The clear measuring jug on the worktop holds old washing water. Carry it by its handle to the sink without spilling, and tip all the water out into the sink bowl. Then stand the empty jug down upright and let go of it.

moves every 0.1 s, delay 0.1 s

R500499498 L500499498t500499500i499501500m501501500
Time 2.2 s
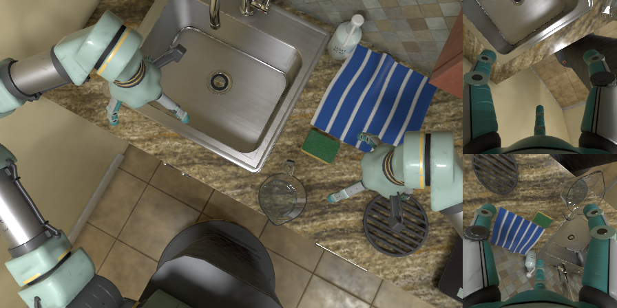C581 R567682270500600500411500546142t500418647i571541647m429541647e602633209 L457676307500600500589500454142t500582647i571459647m429459647e394633281

L502500498500500499500t500491500i492505500m508505500
L504502498499500498500t500488500i490506500m510506500
L508506497498501495500t500489500i490505500m510505500
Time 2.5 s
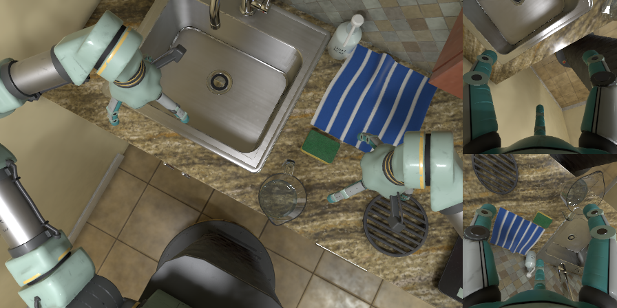C581 R567682270500600500411500546142t500418647i571541647m429541647e602633209 L458676307500600500589499454142t500579647i568461647m432461647e394633281

L512512495496502492500t500492500i490505500m509505500
L518519494495502488500t500494500i490505500m510505500
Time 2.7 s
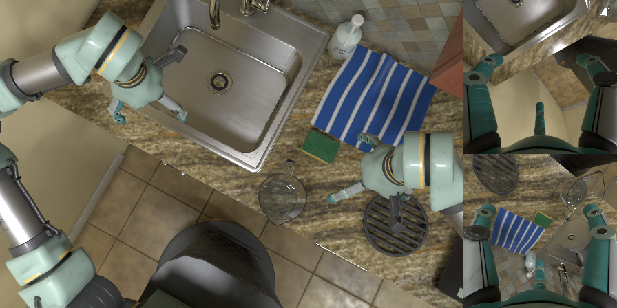C581 R567682270500600500411500546142t500418647i571541647m429541647e602633209 L459677307503600498589497454124t500570647i561465647m439465647e394634282

L523524493493503484500t500495500i491506500m510506500
L526527492493503482500t500495500i491506500m509506500
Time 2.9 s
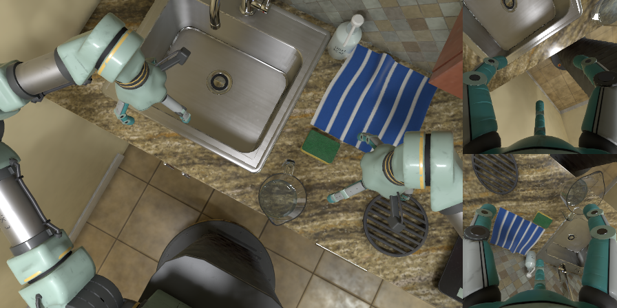C581 R567682270500600500411500546142t500418647i571541647m429541647e602633209 L462681306509599495587490453113t500566647i555468647m445468647e393638283

L527529492492503481500t500493500i490506500m510506500
L527529492492503480500t500492500i490506500m510506500
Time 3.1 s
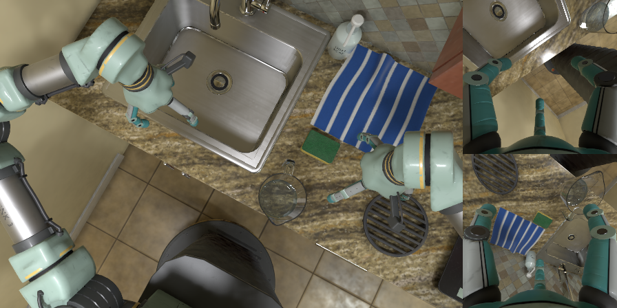C581 R567682270500600500411500546142t500418647i571541647m429541647e602633209 L467686305520597490585478452102t500563647i550472647m451472647e392644284

L528530492492503480500t500491500i490506500m510506500
L528530491493503480500t500492500i490506500m510506500
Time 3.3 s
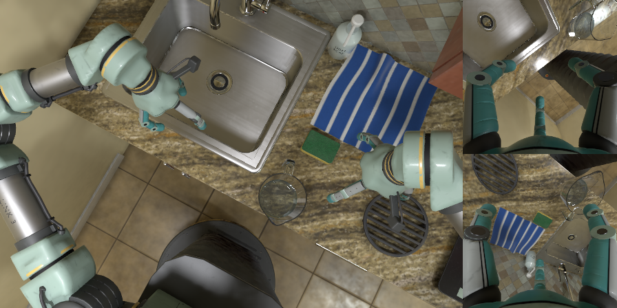C581 R567682270500600500411500546142t500418647i571541647m429541647e602633209 L472691304531594485580465452089t500558647i543475647m457475647e391650284

L528530491493503480500t500492500i491505500m509505500
L528530492493503480500t500492500i495502500m505502500
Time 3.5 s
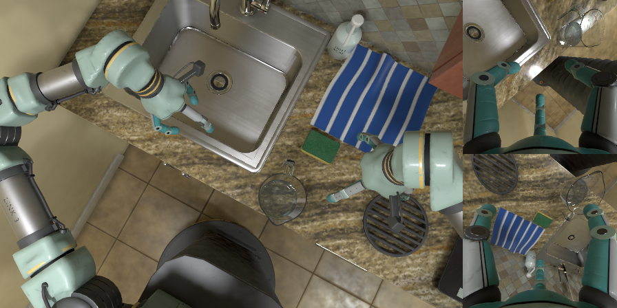C581 R567682270500600500411500546142t500418647i571541647m429541647e602633209 L478697302542588480574454452077t500552647i538479647m462479647e390656285

L528530492493503480500t500489500i496502500m504502500
L529530492494502479500i499501500m501501500
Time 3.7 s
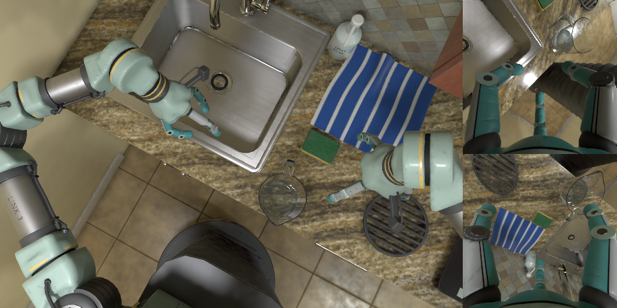C581 R567682270500600500411500546142t500418647i571541647m429541647e602633209 L483702301552581475567443453067t500547647i533481647m467481647e389662285

L529531492494502479500t500492498i487508496m513508496
L529531492494502479500t500496500i499500500m501501500
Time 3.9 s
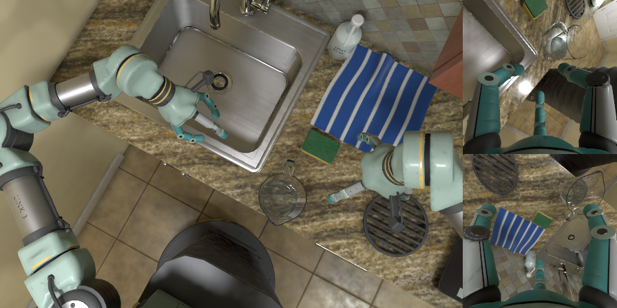C581 R567682270500600500411500546142t500418647i571541647m429541647e602633209 L488708300562573471558433455060t500541647i532482647m468482647e389667285

L528531492494502480500t500492499i492504498m508504498
L528531491494502480500t500499500i505497501m495497501
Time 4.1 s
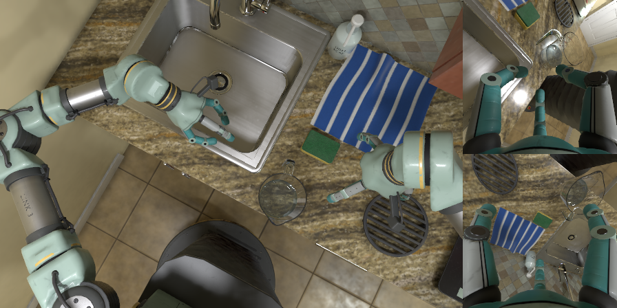C581 R567682270500600500411500546142t500418647i571541647m429541647e602633209 L494713298570563467548424457048t500537646i526485645m474485645e390674285

L529531491494501480500
L529531491494501480500e520544498
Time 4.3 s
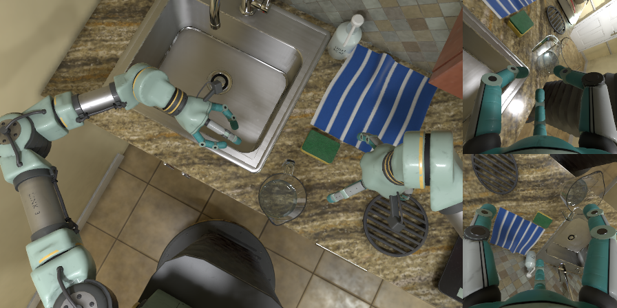C581 R567682270500600500411500546142t500418647i571541647m429541647e602633209 L499719297577553464538417459046t500534646i526485645m474485645e392681285

L529530491495501480500
L526527492496501481500
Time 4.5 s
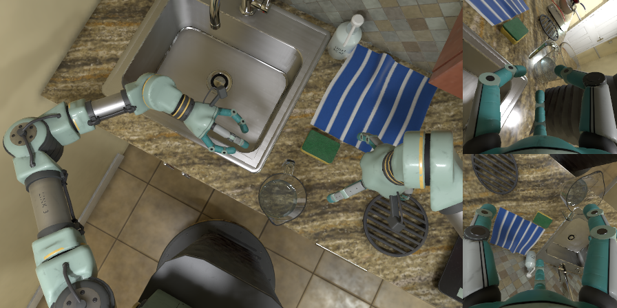C581 R567682270500600500411500546142t500418647i571541647m429541647e602633209 L505725296582541461526411462054t500536646i530483646m470483646e395689284

L522524493496500484500
L517517494497500488500
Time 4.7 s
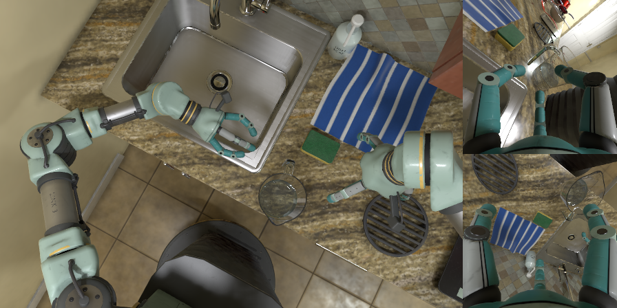C581 R567682270500600500411500546142t500418647i571541647m429541647e602633209 L510730294586529459515408465055t500536646i530482646m470482646e399698283

L512511495498500492500
L507505497499500495500
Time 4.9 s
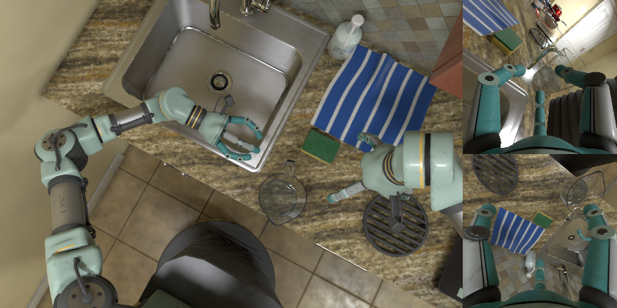C581 R567682270500600500411500546142t500418647i571541647m429541647e602633209 L513734294589521459507406467055t500536646i530482646m470482646e403704282

hold
hold
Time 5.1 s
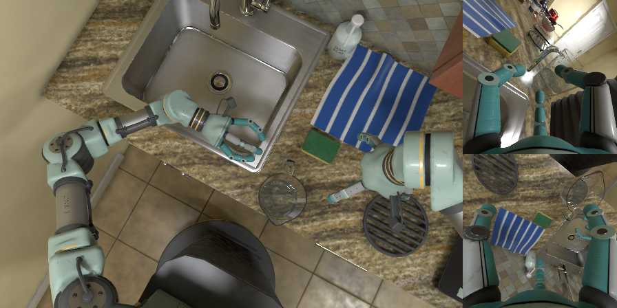C581 R567682270500600500411500546142t500418647i571541647m429541647e602633209 L515735293589517458503405468055t500536646i530482646m470482646e405707281

L500499498
hold
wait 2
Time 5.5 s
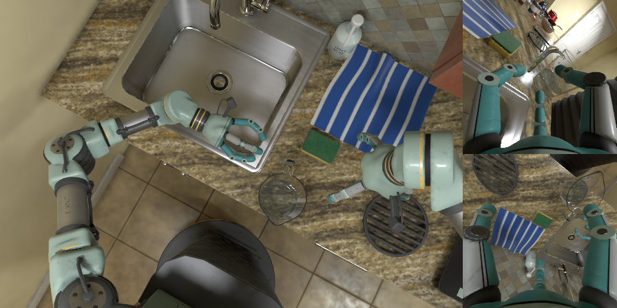C581 R567682270500600500411500546142t500418647i571541647m429541647e602633209 L515735293589516458503405468055t500536646i530482646m470482646e405707281

L500498498
L500497497
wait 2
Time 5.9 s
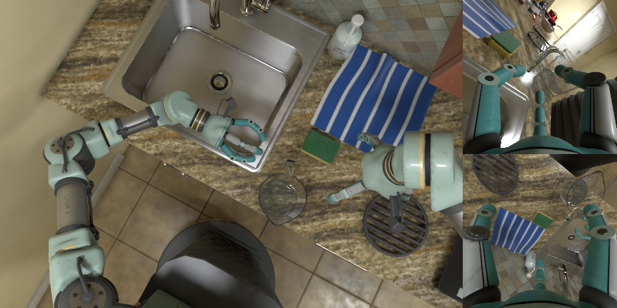C581 R567682270500600500411500546142t500418647i571541647m429541647e602633209 L515735293589517458503405468055t500536646i530482646m470482646e405707281

hold
Lt500503500i499501500m511506500
Lm510506501
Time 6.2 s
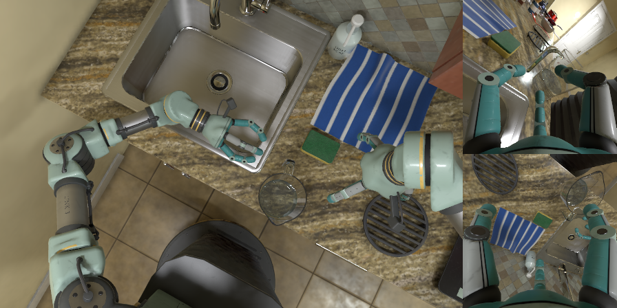C581 R567682270500600500411500546142t500418647i571541647m429541647e602633209 L515735293589517458503405468055t500536646i530482646m470482646e404707281

Lm510506501
Lm507504500
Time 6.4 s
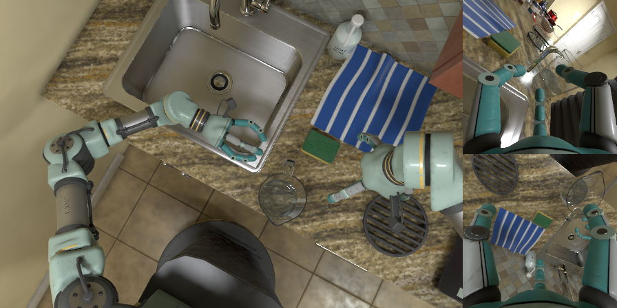C581 R567682270500600500411500546142t500418647i571541647m429541647e602633209 L515735293589517458503405468051t500538646i530483646m476486647e404707281

hold
hold
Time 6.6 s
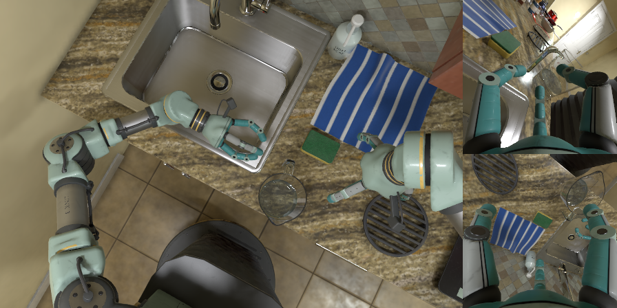C581 R567682270500600500411500546142t500418647i571541647m429541647e602633209 L515735293589517458503405468048t500539646i530483646m480489647e404707281

hold
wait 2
L507502495
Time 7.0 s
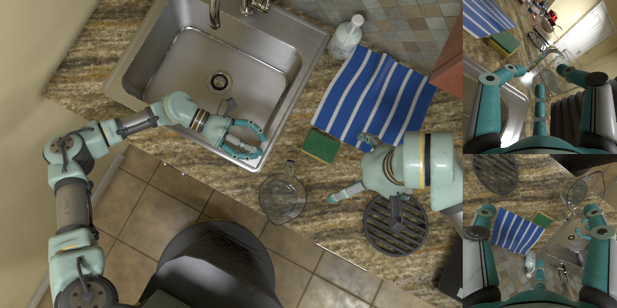C581 R567682270500600500411500546142t500418647i571541647m429541647e602633209 L515735293589517458503405468046t500539646i530483646m483490647e404707281

L513507492
L520512488
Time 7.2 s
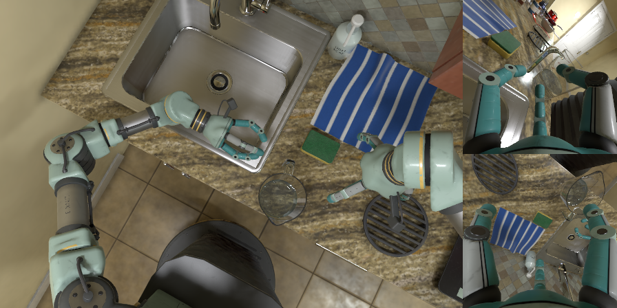C581 R567682270500600500411500546142t500418647i571541647m429541647e602633209 L516735292589517459503405468046t500539646i530483646m483490647e405708281

L524514486
L527512485
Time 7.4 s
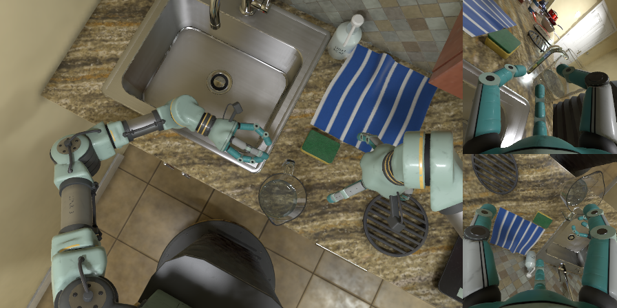C581 R567682270500600500411500546142t500418647i571541647m429541647e602633209 L520738290589517458503405468046t500539646i530483646m483490647e407710281

L529510485
L527507486
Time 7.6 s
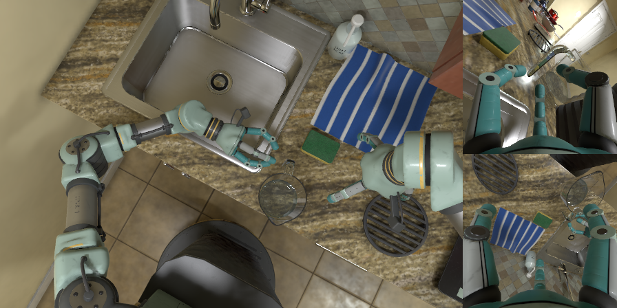C581 R567682270500600500411500546142t500418647i571541647m429541647e602633209 L525741288589516458503405468046t500539646i530483646m483490647e411712280

L524505487
L519502490
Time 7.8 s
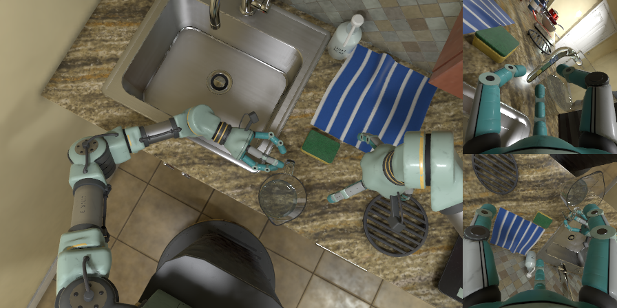C581 R567682270500600500411500546142t500418647i571541647m429541647e602633209 L530742285589516458503405468046t500539646i530483646m483490647e415714280

L515501492500499500500
L510500496500497500500
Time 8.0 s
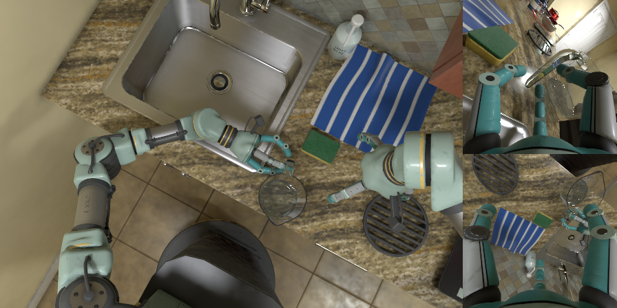C581 R568682270500600500411500546142t500418647i571541647m429541647e602633209 L534743284589517458503405468046t500539646i530483646m483490647e418715280

L506500499500496500500
L503499500
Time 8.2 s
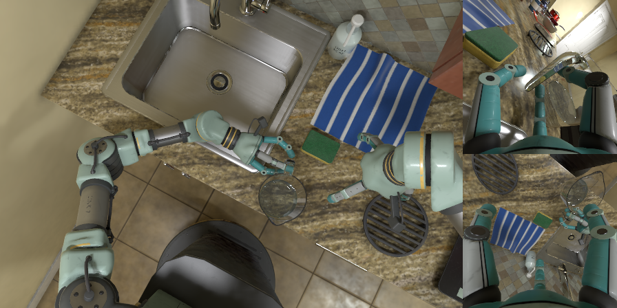C581 R568682270500600500411500546142t500418647i571541647m429541647e602633209 L536743283590517460503405468046t500539646i530483646m483490647e419716280

hold
hold
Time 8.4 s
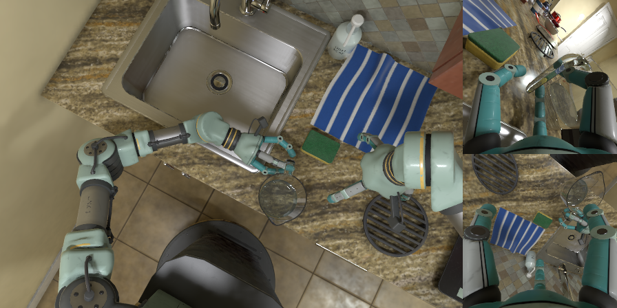C581 R567682270500600500411500546142t500418647i571541647m429541647e602633209 L536743284591516462504405468046t500539646i530483646m483490647e419717280

hold
Li492505503
Li487507499
Li486508497
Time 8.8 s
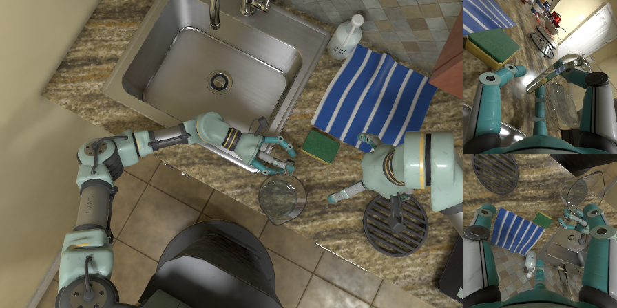C581 R568682270500600500411500546142t500418647i571541647m429541647e602633209 L536743284591516462504405468045t500539646i528484647m483490647e419717280

Li484509494
Li486508495
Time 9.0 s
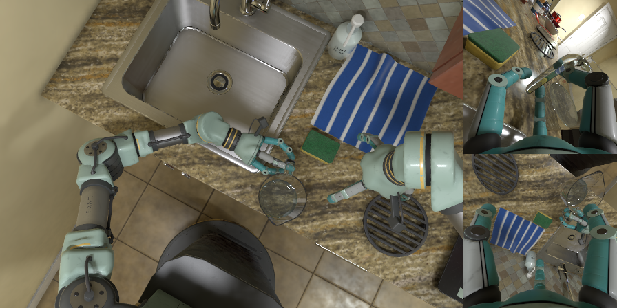C581 R568682270500600500411500546142t500418647i571541647m429541647e602633209 L536743284591516462504405468038t500539646i519489646m483490647e419717280

Li487507495
Li487507495
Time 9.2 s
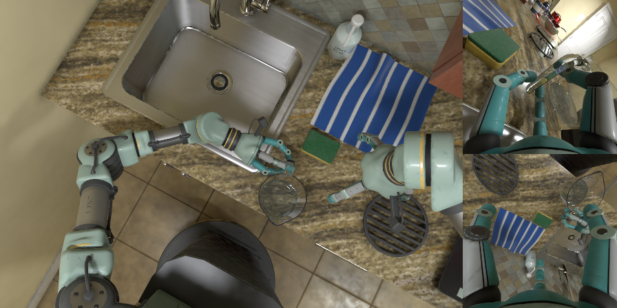C581 R567682270500600500411500546142t500418647i571541647m429541647e602633209 L536743284591516462504405468032t500539646i511494643m483490647e419717280

Lt500501501i487508493
Li486508491m502500499
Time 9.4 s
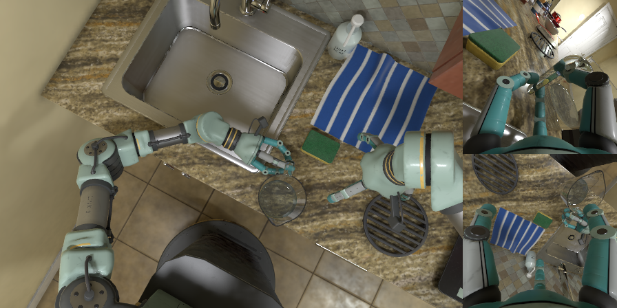C581 R568682270500600500411500546142t500418647i571541647m429541647e602633209 L536743284591517462504405468030t500539646i508495643m483490647e419717280

Lm503500499
Lt500498501i487507492m504499499
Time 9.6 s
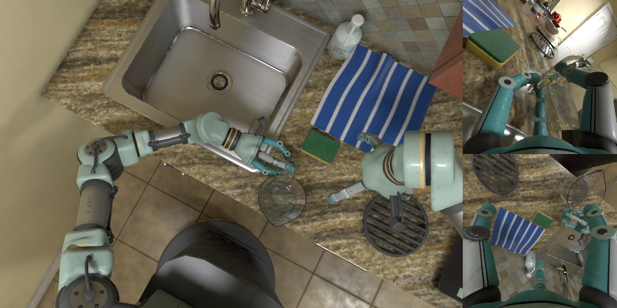C581 R567682270500600500411500546142t500418647i571541647m429541647e602633209 L536744284591517462504405468030t500540647i507496643m482491647e419717280

Lt500497500m506499499
L500498499t500496500m507498499
